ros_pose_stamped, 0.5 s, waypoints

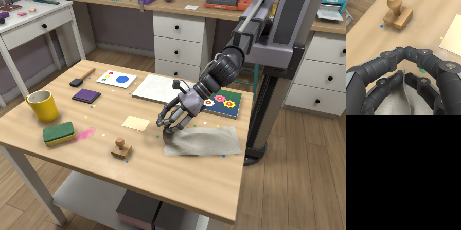R 268 825 836, 58 48 -65, 54 -83 -14, 0, tips 18 -3 148, 18 7 148, -18 8 148, -18 -8 148. Camera 72 1314 1340, 24 -71 -66, -94 -33 1
pose: {position: {x: 0.2677, y: 0.8246, z: 0.8356}, orientation: {x: -0.880, y: -0.229, z: -0.377, w: 0.176}}
gripper: {position: 0.0000}
thumb: {thumb_x: 0.0184, thumb_y: -0.0035, thumb_z: 0.1478}
index: {index_x: 0.0184, index_y: 0.0068, index_z: 0.1484}
middle: {middle_x: -0.0184, middle_y: 0.0077, middle_z: 0.1483}
ring: {ring_x: -0.0184, ring_y: -0.0082, ring_z: 0.1481}

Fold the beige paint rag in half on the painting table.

pose: {position: {x: 0.3046, y: 0.8280, z: 0.8083}, orientation: {x: -0.913, y: -0.220, z: -0.330, w: 0.100}}
gripper: {position: 0.0001}
thumb: {thumb_x: 0.0184, thumb_y: 0.0118, thumb_z: 0.1401}
index: {index_x: 0.0184, index_y: -0.0158, index_z: 0.1367}
middle: {middle_x: -0.0184, middle_y: -0.0140, middle_z: 0.1375}
ring: {ring_x: -0.0184, ring_y: 0.0135, ring_z: 0.1374}
